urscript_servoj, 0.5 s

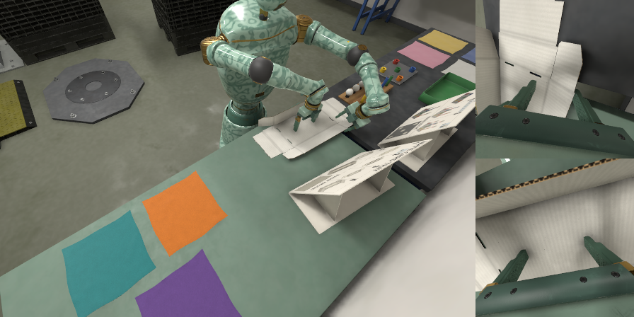R joints 118 -8 -120 81 131 -73 96, 474 80 15, 0 0 -100, -9 100 0, 110. L joints 98 29 -93 60 149 -128 -7, 565 240 33, -41 -4 -91, 90 9 -42, 71. Torso joints 213. Base. Camera 1005 -571 818, -51 26 -82, 45 89 0
servoj([2.0563, -0.1477, -2.0901, 1.4162, 2.2903, -1.2745, 1.6682]) # right
rq_move(1) # right
servoj([1.7184, 0.5116, -1.6270, 1.0431, 2.6034, -2.2377, -0.1225]) # left
rq_move(91) # left
set_torso([0.213])
set_base([0.000, 0.000, 0.0000])

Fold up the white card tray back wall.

servoj([2.0313, -0.1543, -2.1048, 1.4040, 2.2702, -1.2580, 1.6647]) # right
rq_move(0) # right
servoj([1.7707, 0.5872, -1.6394, 1.2127, 2.6385, -2.2309, -0.0341]) # left
rq_move(96) # left
set_torso([0.212])
set_base([0.000, 0.000, 0.0002])
